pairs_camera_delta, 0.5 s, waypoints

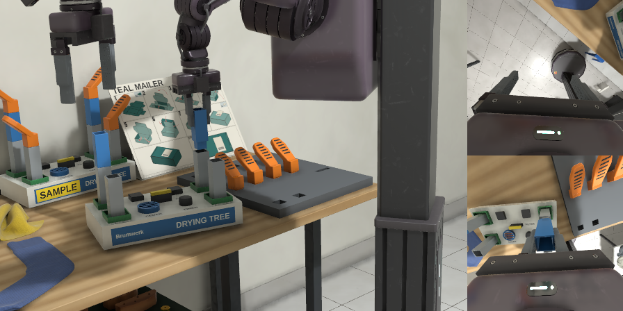R -86 -87 1772, 5 96 27, 91 -15 37, 31. L -226 -105 1122, 5 96 26, 36 -26 90, 110. Base. Camera 616, -4 -96 -26

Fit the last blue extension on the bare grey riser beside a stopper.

R: position x=+1 y=+22 z=+5 rotation rx=+0.0 ry=+0.0 rz=+0.1 grip=-31 | L: position x=+1 y=+0 z=+0 rotation rx=+0.0 ry=+0.0 rz=+0.0 | base forward=+0 left=+0 turn_left=+0.0
